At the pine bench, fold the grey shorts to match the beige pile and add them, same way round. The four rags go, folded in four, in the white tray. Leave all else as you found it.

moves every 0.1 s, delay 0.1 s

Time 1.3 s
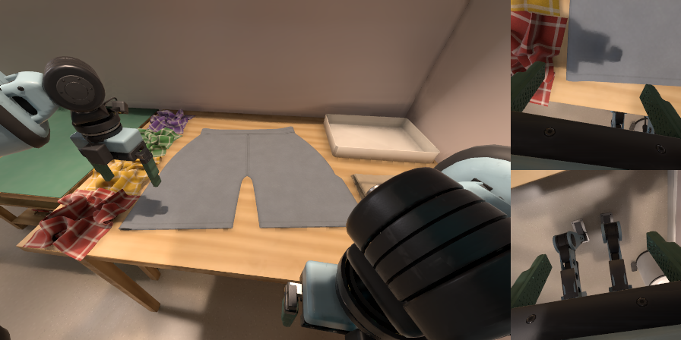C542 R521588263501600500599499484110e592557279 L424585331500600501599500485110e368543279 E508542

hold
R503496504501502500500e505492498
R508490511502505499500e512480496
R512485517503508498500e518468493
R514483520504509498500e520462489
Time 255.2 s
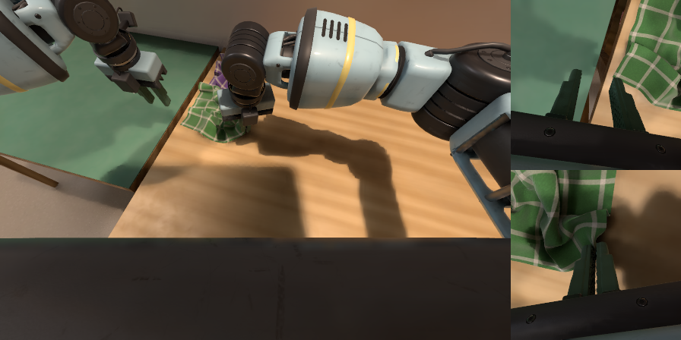C562 R490605333494598519598502522004e566549300 L434592345504598520598500479033e377543281 E500562

R513491493497510508500 L508501500
R511492493497511508500 L515501500
R510495492498511508500 L518503499
R510496491498511508500 L519505499
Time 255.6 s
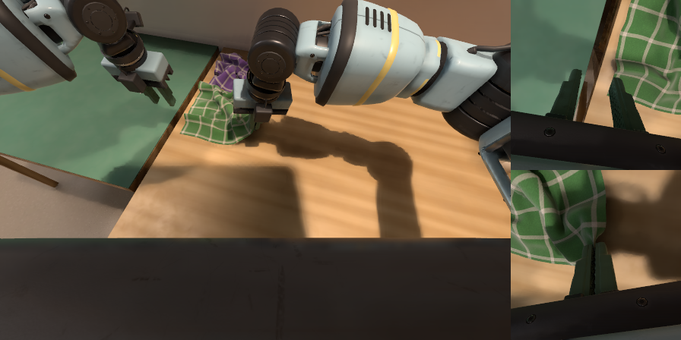C562 R496600330484597518599515504002e578549298 L439592345504598520598500480033e380544283 E500562

R508497491497511508500 L518507499
R506498492497510507500 L517508499500499500500
R503500495498507504500 L515510498
L514512497
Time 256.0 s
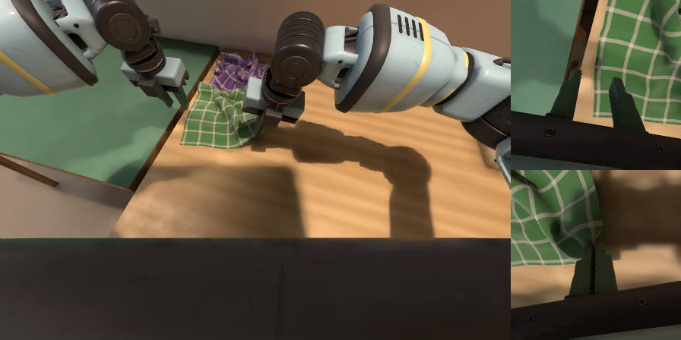C562 R498600326478596517597524491003e584551296 L446595345504598520598500480033e384545286 E500562

R500499500 L512514497
L509515497e505505503
L504510498e503501502
hold
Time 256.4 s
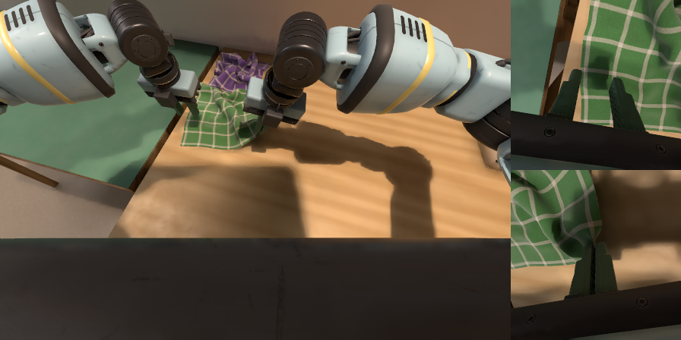C562 R498599326478596517596524489003e585551296 L451601344504598520598500480033e386548287 E500562

hold
L499502489499497500500
L499504478498494500500
L499505474498493500500
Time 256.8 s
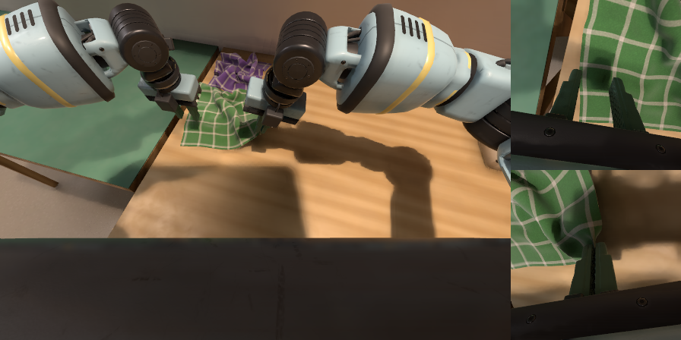C562 R498599326478596517596524489003e585551296 L450602339503598519599500485033e385548286 E500562

L499504474498493500500
L499505474497493500500
L499505476497493500500
L499503485
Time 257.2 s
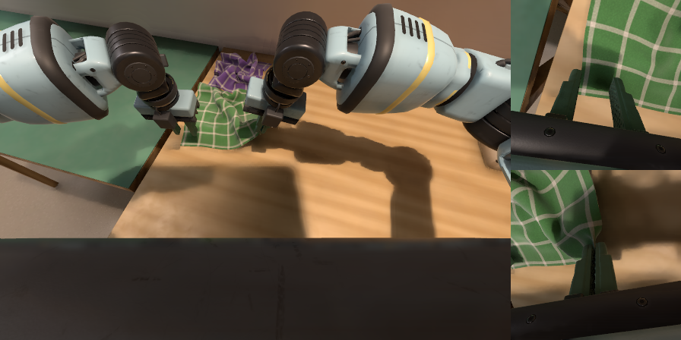C562 R498599326478596517596524489003e585551296 L450604329501599516600500494033e382549284 E500562

hold
L500500500
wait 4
L501500500
hold
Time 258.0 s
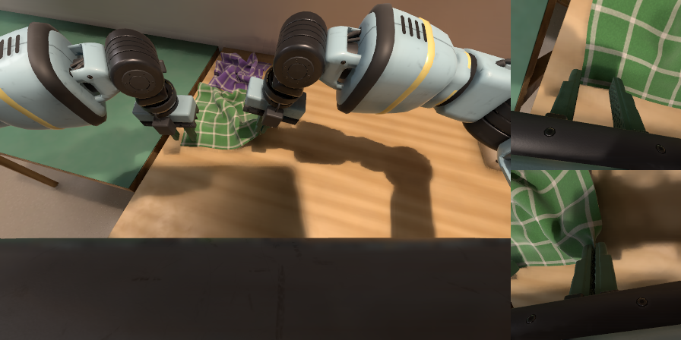C562 R498599326478596517596524489003e585551296 L450604327501599515600500496033e381550283 E500562

hold
L500500500500499500500
hold
L500503500
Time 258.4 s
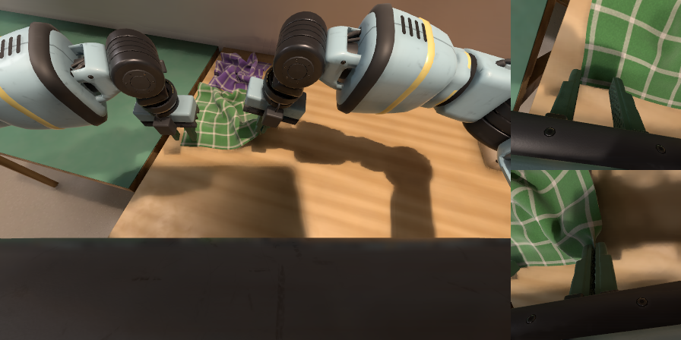C562 R498599326478596517596524489003e585551296 L450604327501599515600500497033e381550284 E500562

L500508500
L500512500e502502501
L500513500
L500510500
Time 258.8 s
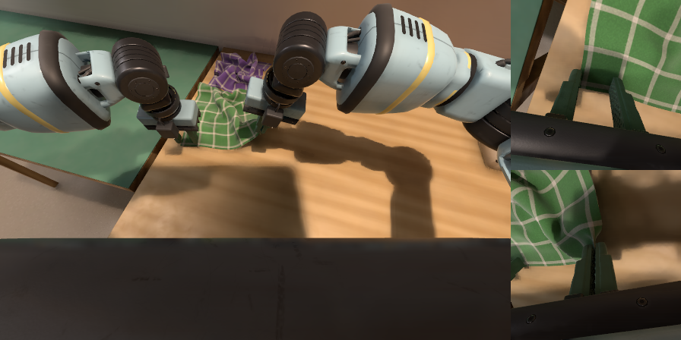C562 R498599326478596517596524489003e585551296 L450608327501599515600500497033e382551284 E500562

hold
L500507500499500500490
R500501501 L500507500499500500490
hold
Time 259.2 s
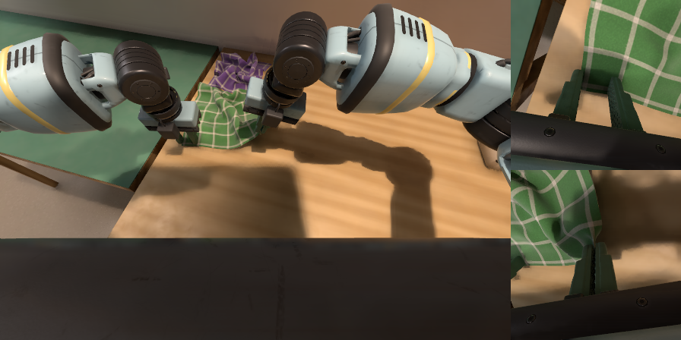C562 R498599326478596517596524489003e585551296 L450608327501599515600500497024e382551284 E500562

hold
L499506499500500501493
hold
hold
hold
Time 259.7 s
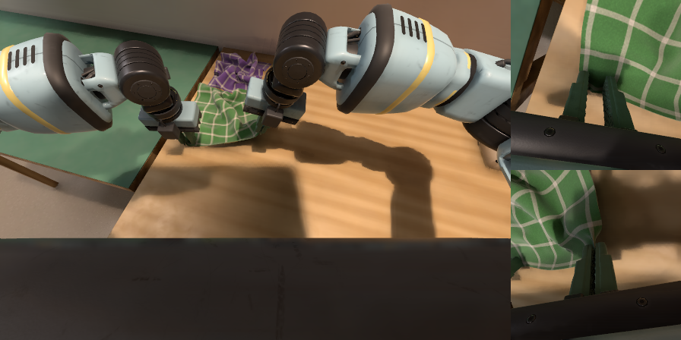C562 R498599326478596517596524489003e585551296 L450608327500599516600500497018e382551284 E500562

L499507500499500500493
hold
L499507499500500500495
hold
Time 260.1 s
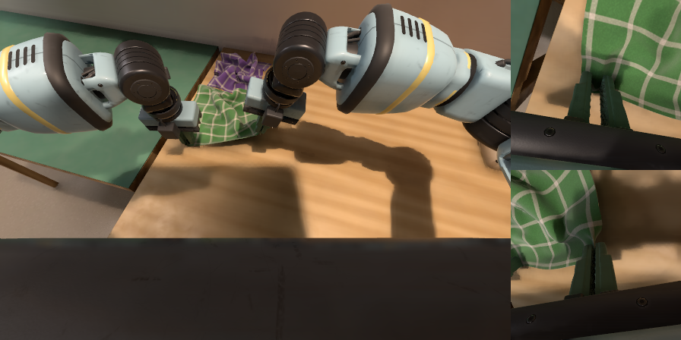C562 R498599326478596517596524489003e585551296 L451608327501599515600499497006e382551284 E500562

hold
L498507499499500501500
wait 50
L499505499
L499498499
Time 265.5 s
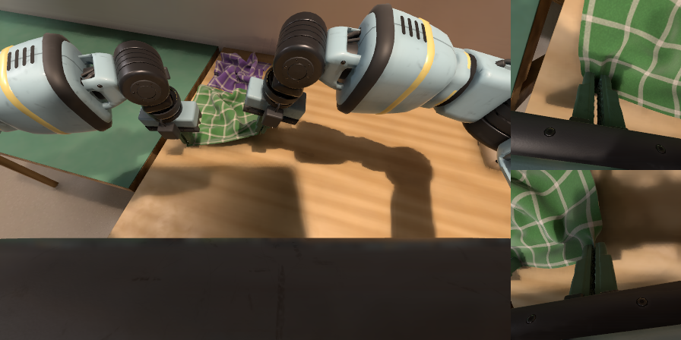C562 R498599326478596517596524489003e585551296 L451608327501599516600499497005e382551284 E500562

L498490500
L499482500500500500495
L500481500
L500488500
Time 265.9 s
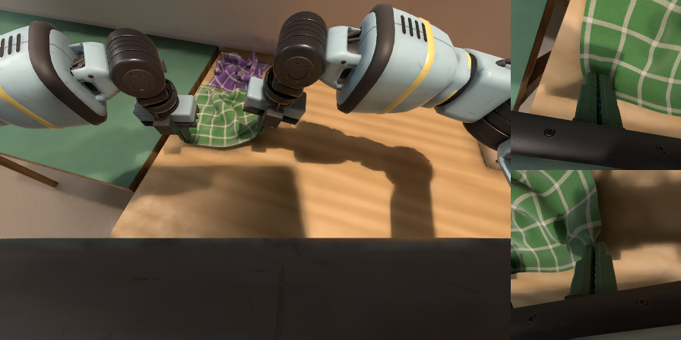C562 R498599326478596517596524489003e585551296 L450603327501599515600500497002e381549284 E500562

L500496500
hold
hold
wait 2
R502486498497497502500 L504485497496500496500
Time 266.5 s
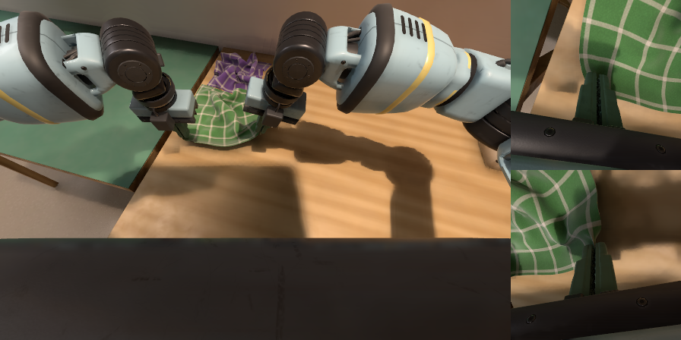C562 R498599326478596517596524489003e585551296 L450601327501599515600500497002e381548284 E500562

R504471496493495502500 L507471494493499492500
R507464495492494502500e505482500 L508464494492498490500e497486498
R507466493491494502500 L509465493491498490500
R507466494491494503500 L510464493491498490500
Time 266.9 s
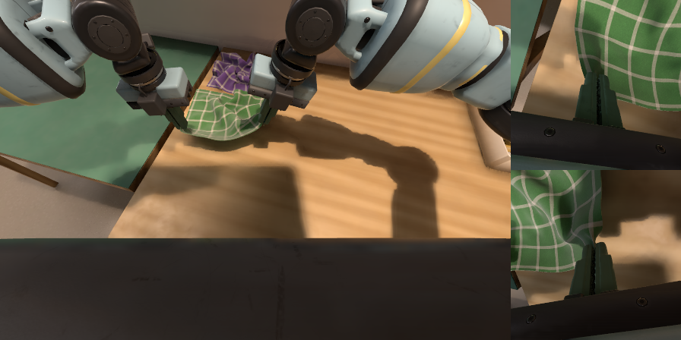C562 R501588325474596507596526494003e586546296 L453589325512599506599488499002e381544283 E500562

R507466494491494503500 L510465493491498490500
R509466494491494502500 L510465493491498490500
R509466493491495501500 L510465493491499491500
R509467493492498501500 L510465493492499494500
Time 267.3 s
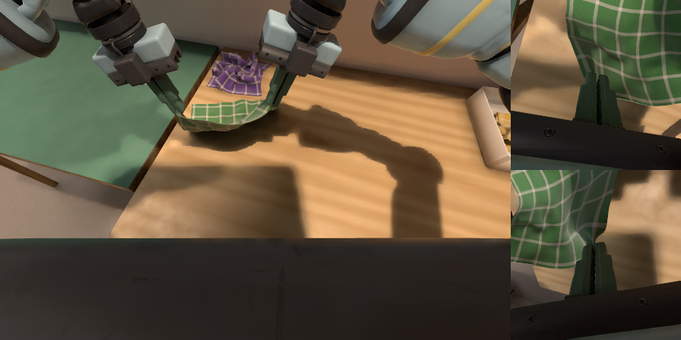C562 R504571322471595489596529498003e587540296 L458572321528596492596472505002e381540284 E500562

R510467493492500500500e501483499 L510466493492500498500e512482507
R511467492492500500500 L510466492492501500500
R512467492492500500500 L510466492492501500500
R512468492493500500500 L510466492492500500500
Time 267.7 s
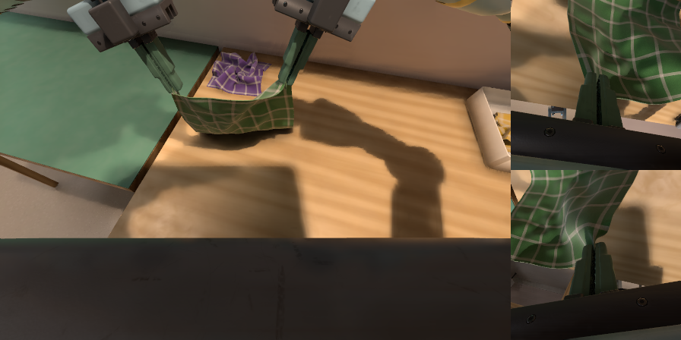C562 R509557319470593478596529495003e588533295 L462557318530593480596471507002e387533287 E500562

R512467491493500500500 L511466493492500500500
R512468490492501500500 L511466492492500500500
R513468490492501500500e505474493 L512467492492501500500e518481506
R514469490492500499500e505473492 L512467492492501500500e516474502
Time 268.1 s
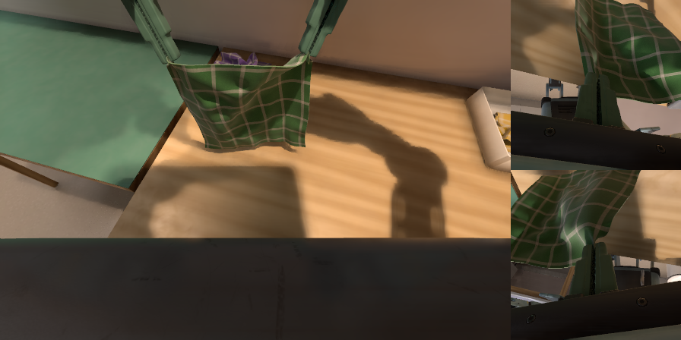C562 R513544315470590470595529491003e588529294 L466544315530591471596472510002e393528290 E500562

R513470490493500500500e504479493 L512469492493500500500e515476501
R507482494e502489496 L507480495496500500500e509486500
R503494498
hold
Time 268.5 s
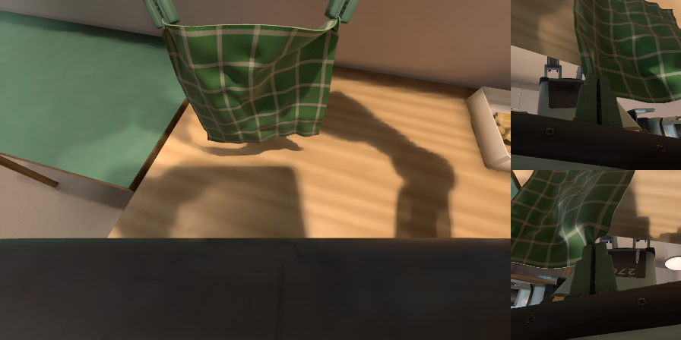C562 R518534312470588463595528489003e590520291 L470533312529588463596473511002e399519291 E500562

L500500501
hold
hold
hold
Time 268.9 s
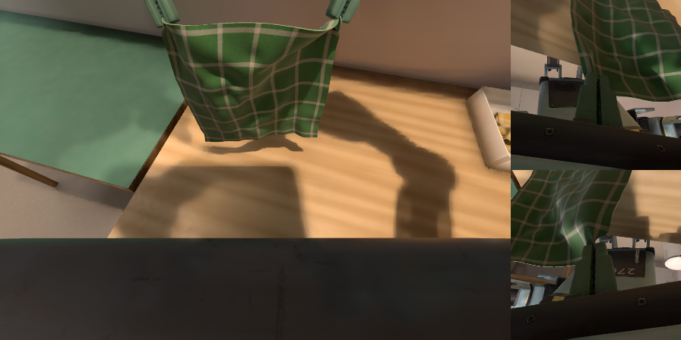C562 R518534312470588463595528489003e590520291 L470533312529588463596473511002e399519291 E500562

hold
hold
hold
hold
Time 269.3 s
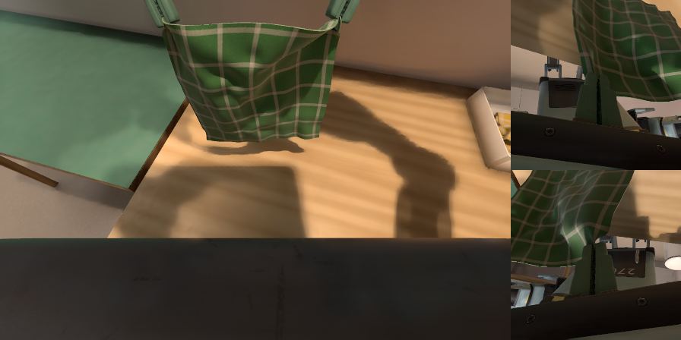C562 R518534312470588463595528489003e590520291 L470533312529588463596473511002e399519291 E500562

hold
hold
hold
hold
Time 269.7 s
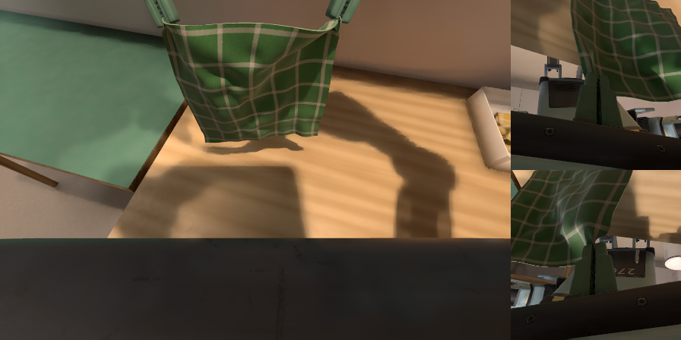C562 R518534312470588463595528489003e590520291 L470533312529588463596473511002e399519291 E500562

hold
hold
hold
hold
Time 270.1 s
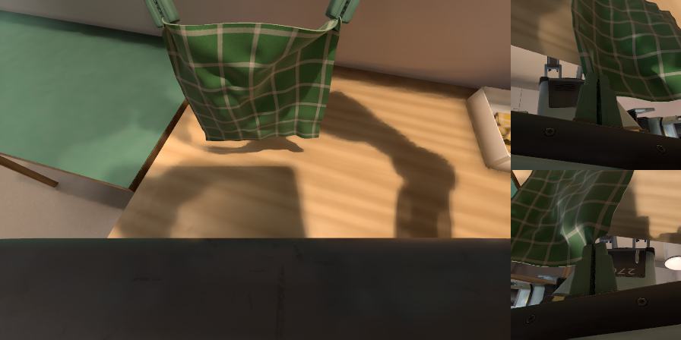C562 R518534312470588463595528489003e590520291 L470533312529588463596473511002e399519291 E500562

hold
hold
hold
hold
hold
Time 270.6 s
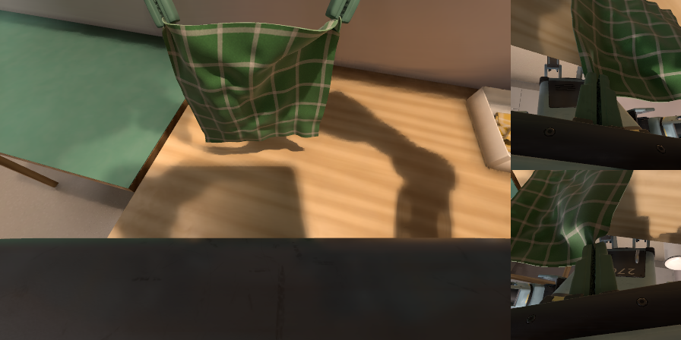C562 R518534312470588463595528489003e590520291 L470533312529588463596473511002e399519291 E500562

hold
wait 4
B500499499
B500496495
B500490488
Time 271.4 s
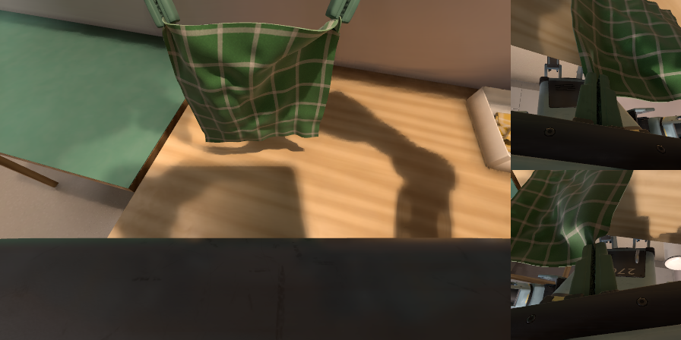C562 R518534312470588463595528489003e591520291 L470533312529588463596473511002e400519291 E500562

B499483480
B499476472
B499472466
B499468462
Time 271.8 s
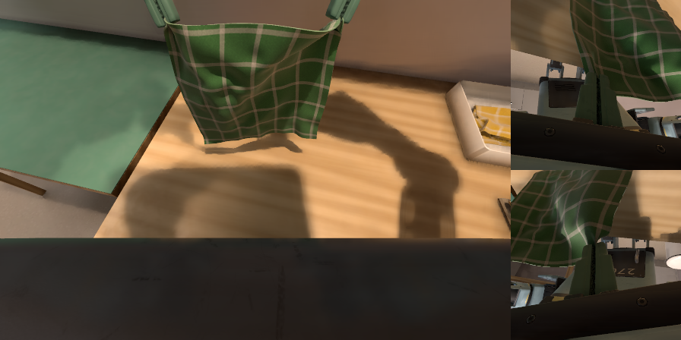C562 R518534312470588463596527489003e591520291 L470533312529588463596473511002e399519291 E500562

B498466460
B498466459
B498467460
B499468462
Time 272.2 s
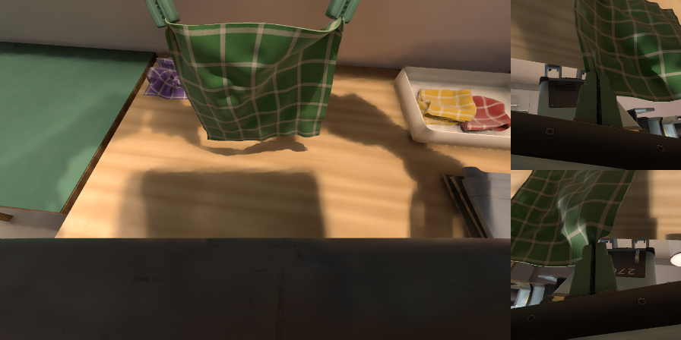C562 R518534312470588463595528489003e593520290 L470533312529588463596473512002e402519292 E500562

B499472466
B499477472
B499482479
L498500499500500499500 B500489487
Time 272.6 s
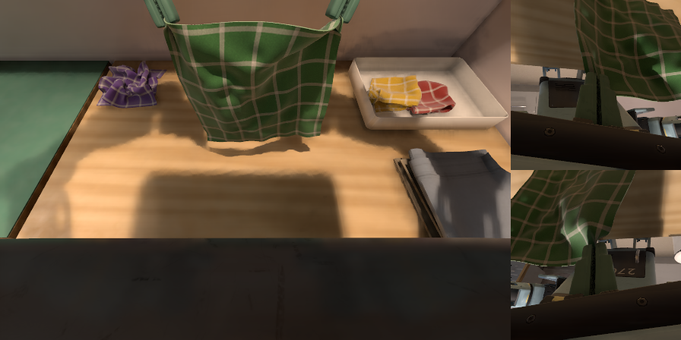C562 R518534312470588463595528489003e590520291 L470533312529588463596474512002e398518291 E500562

B500496494
R498500501499500499500
hold
hold
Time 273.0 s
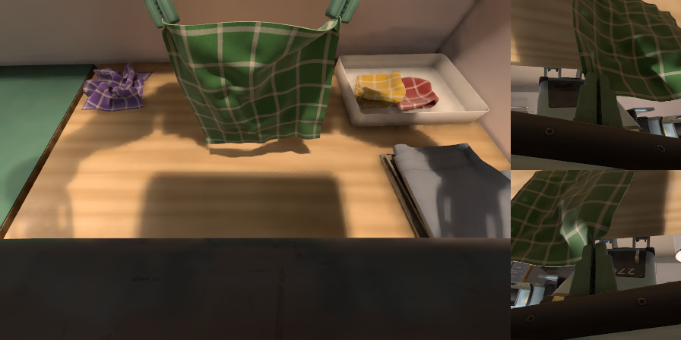C562 R518534312470588463596527489003e590520291 L470533312530588463596473512002e399519291 E500562

R501500500
hold
hold
hold
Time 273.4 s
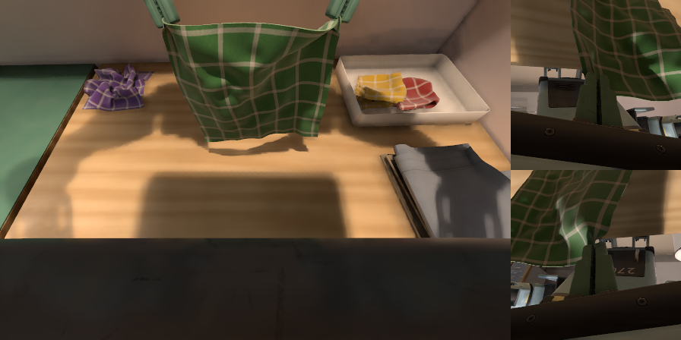C562 R518534312471588462596527489003e590520291 L470533312530588463596473512002e399519291 E500562

hold
hold
hold
hold
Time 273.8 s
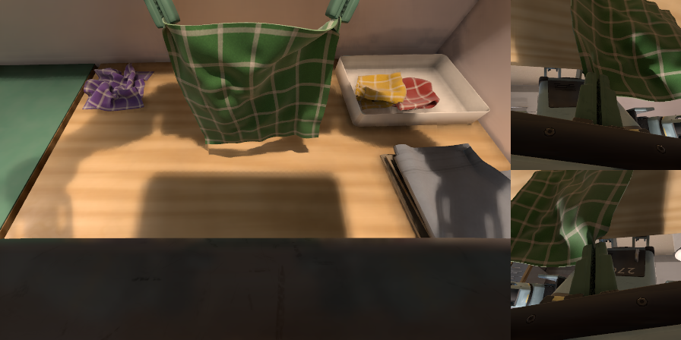C562 R518534312471588462596527489003e590520292 L470533312530588463596473512002e399519291 E500562

hold
hold
hold
hold
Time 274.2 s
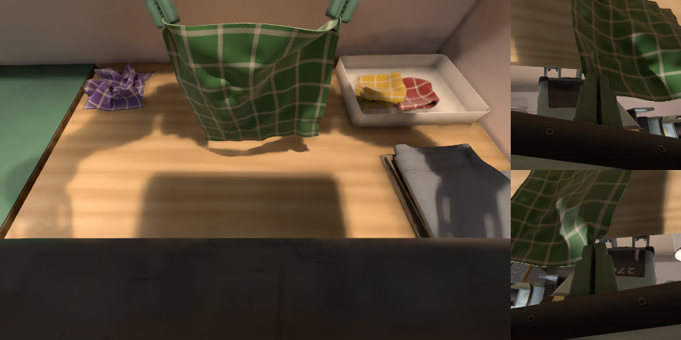C562 R518534312471588462596527489003e590520292 L470533312530588463596473512002e399519291 E500562

hold
hold
hold
hold
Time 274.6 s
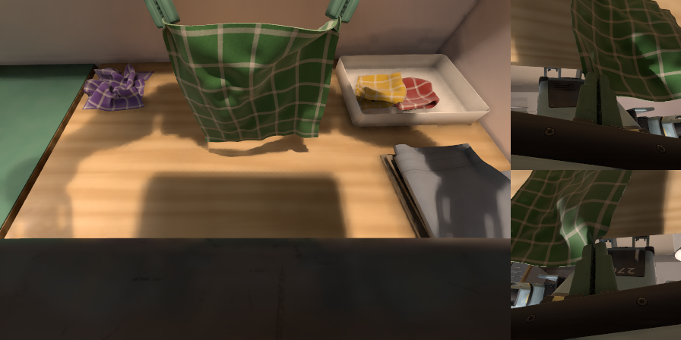C562 R518534312471588462596527489003e590520292 L470533312530588463596473512002e399519291 E500562

hold
hold
hold
hold
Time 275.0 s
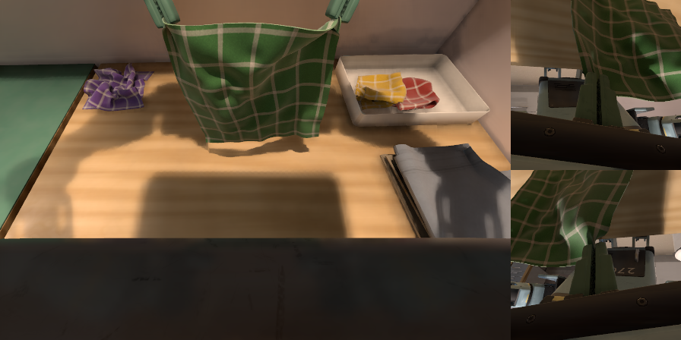C562 R518534312471588462596527489003e590520292 L470533312530588463596473512002e399519291 E500562

hold
hold
R501507491 L499507491499500500500
R502514483499500500500 L498515482
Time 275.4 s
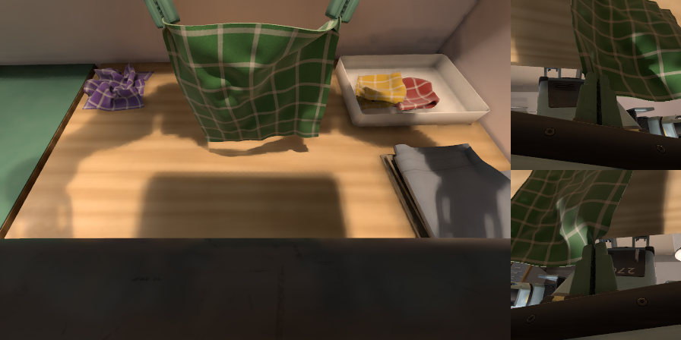C562 R518534312471588462596527489003e590520292 L470533312530588463596473512002e399519291 E500562

R503518480498501500500 L497518479498500500500
R503519481498501500500 L498519481
R503521483498500500500 L498521484498501500500
R503522487498500500500 L498523487497501500500
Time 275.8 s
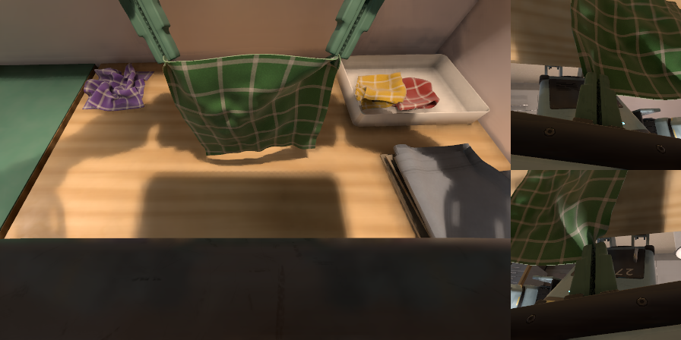C562 R519542304470587461596527488003e596525290 L469541304530587461595473512002e393523289 E500562

R502524494 L498524494499500500500
R501526501500500500500 L499525501501500500500
R500525508502500500500 L499525508502500500500e495510499
R501523514504500500500 L499524514503500500500e498507501
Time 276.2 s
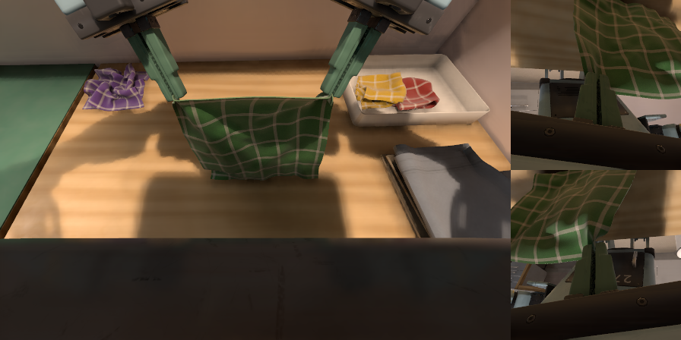C562 R519552301470587460595527487003e600531289 L469551301530587460595473512002e389529288 E500562

R501522518504500500500e501505500 L499521518504501500500
R501520521503501499500e497503502 L500519520504501500500
R501518523503501499500 L500518522503500500500
R501518523503500500500 L499519523503500500500
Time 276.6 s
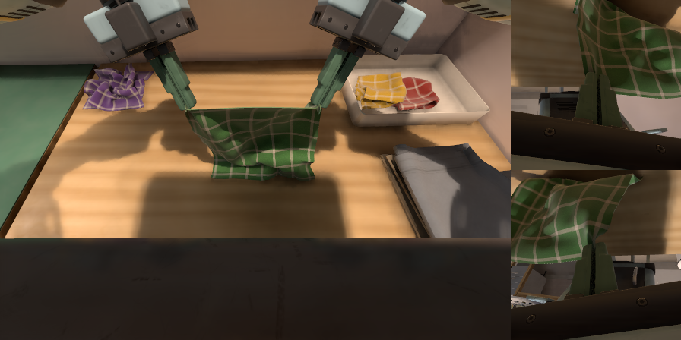C562 R520562309470589464595527488003e599535290 L469562309530589464595472511002e390534290 E500562

R500518523504500500500 L499517523504500500500
R500517523504500500500 L499516522
R501516523503500500500 L499516523503500501500
R501516524503500499500 L500517524504500501500
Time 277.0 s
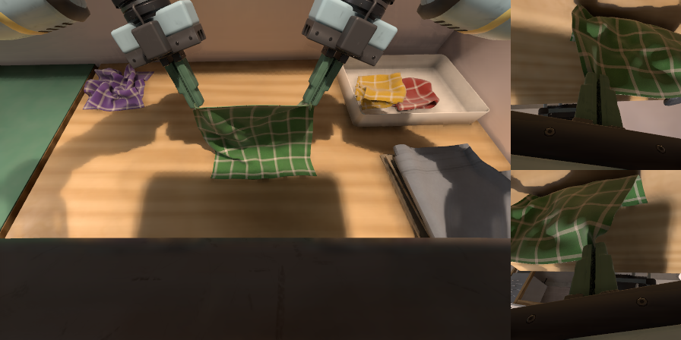C562 R519569317470590468595528490003e597538291 L469568317530590467595472510002e392536291 E500562

R501517524504500499500 L500517523504500500500
R501517524504500500500 L499517523504501500500
R500517524505500500500 L499517523505500500500
R500517524505500500500 L500517523505500500500
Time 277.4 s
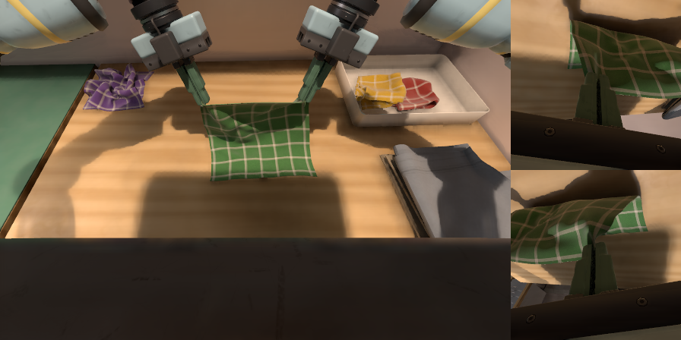C562 R520576327470591472595529491003e594541293 L469575327530591472595471508002e396539293 E500562

R501517524505501499500 L500516523506500500500
R501516524506501499500e493502503 L500515524506500500500
R500515524506500500500e493501503 L499516524506500500500
R500515524506500500500 L499516524505500500500e509501504
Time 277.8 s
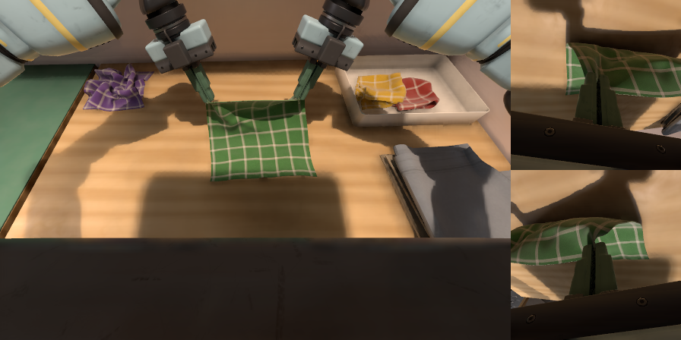C562 R520583337470593479596529493003e590543294 L469582337530593479595471507002e399542294 E500562

R501515525505500500500 L500515524505500501500e511501504
R501514525505500500500 L500513525506500501500e511502504
R501514525505500500500 L500514525506500500500
R500513523505500500500 L499512524505500500500
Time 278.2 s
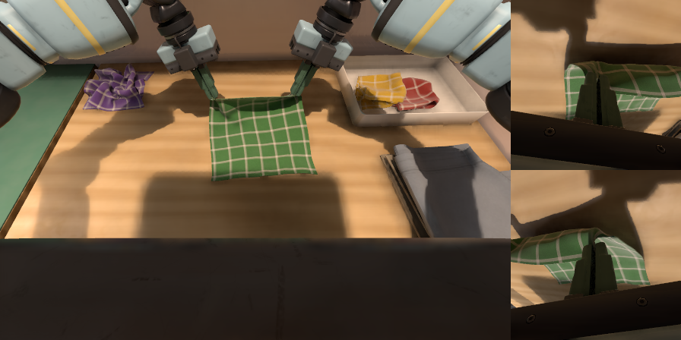C562 R520590348470594486595530496003e585545297 L469589348530595487596471504002e405543297 E500562

R500507515504501499500 L499507515503500500500
hold
R501500501501500500500
R501500500
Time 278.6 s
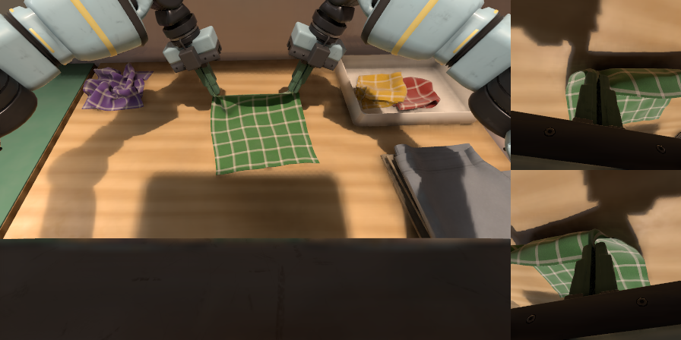C562 R520593353471595491596529496003e583545297 L469592353530595490595470503002e407544297 E500562

hold
hold
R502492494503498500500 L502493492503499500500
R505485488506496500500 L504487484506497500500
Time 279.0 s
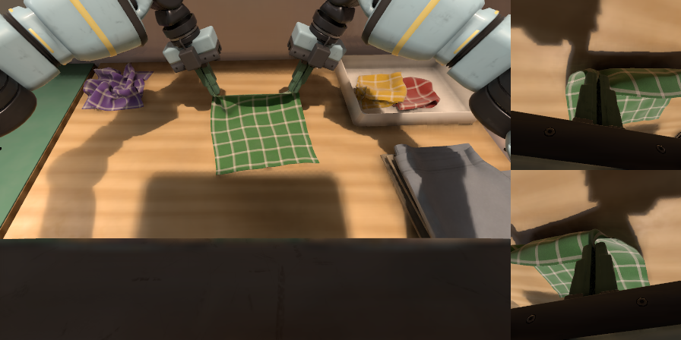C562 R520593353470595491595530497003e583545297 L469592353530595490595470503002e407544297 E500562

R506486484508496500500 L505486479507496500500
R506493482507496500500 L505491477507496500500
R506499481506497500500 L505497476506497500500
R506503479506497500500 L505502475505498501500
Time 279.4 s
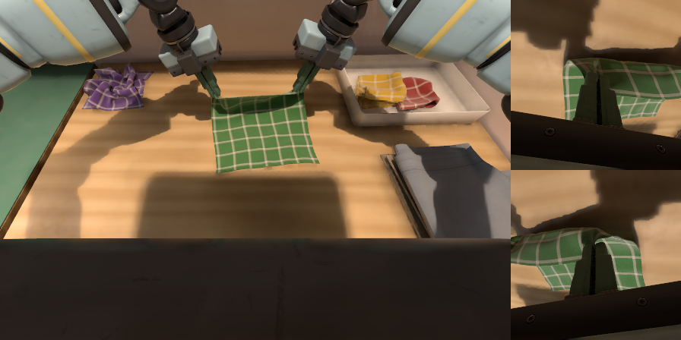C562 R522588347470595499595530505003e592544294 L471587346530595501595470505002e398542294 E500562

R506506478506498500500e523501487 L505505474505498501500e486498493
R506508478505498500500e521501487 L504507475505498500500e487498493
R505509478504498500500 L504508475504499500500
R505510479504498500500 L504509476504499501500
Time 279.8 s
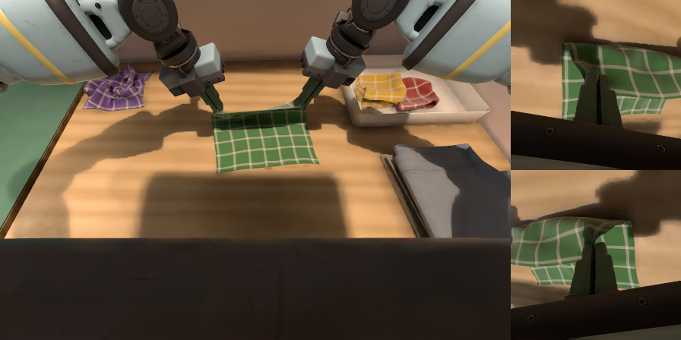C562 R524591338470595506595530511003e602545288 L473589335529595510595470506002e391542291 E500562

R505510479504498500500 L504510476504498501500
R505510478503498500500 L504510475504498500500
R505511479502499500500 L503510475503499500500
R504511479502500500500 L503510476502500501500
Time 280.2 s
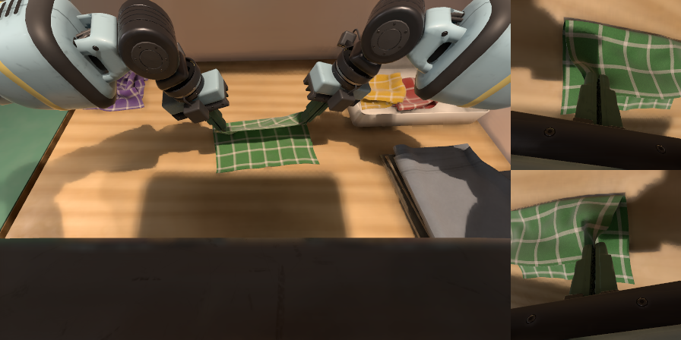C562 R526595328469594511594530516003e610548282 L475594324528594518595470507002e387544288 E500562

R504512479 L503512476502500501500
R504513480501500500500 L503514476e499503499
R504514480501500500500e511503490 L503514477501500500500
R504514480502500499500 L503514477
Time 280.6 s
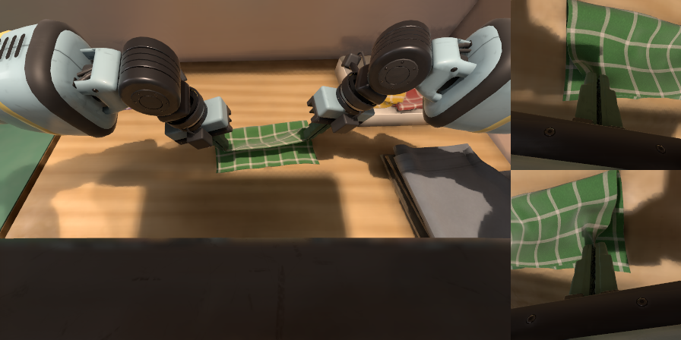C562 R527599320468594513594530516003e614550279 L477598315528594520595470507002e386546288 E500562

R504514481 L502515477501500501500
R503514482501499500500 L502515479502500501500
R503509489 L501510487
hold
